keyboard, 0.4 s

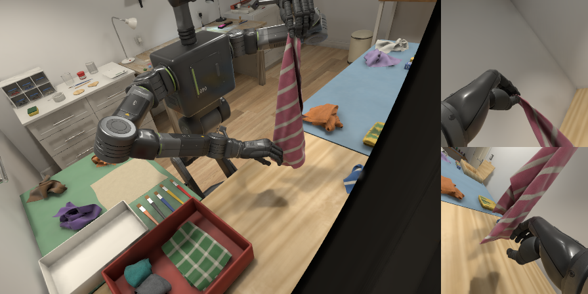R 76 640 653, 47 88 3, 88 -47 5, 22, tips 15 29 124, 21 65 125, 4 65 125, -13 66 122, -28 68 110. L 154 237 706, -2 67 -74, 2 74 67, 0, tips 14 -43 124, 20 -54 126, 4 -51 126, -12 -47 121, -28 -49 110. Base. Camera 1619, -11 64 76, 99 17 0

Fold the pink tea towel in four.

R> a31 r9 s7 i5 q6 l4 z9 thumb 0 -4 0 index 0 4 0 middle 0 4 0 ring 0 4 0 little 0 4 0
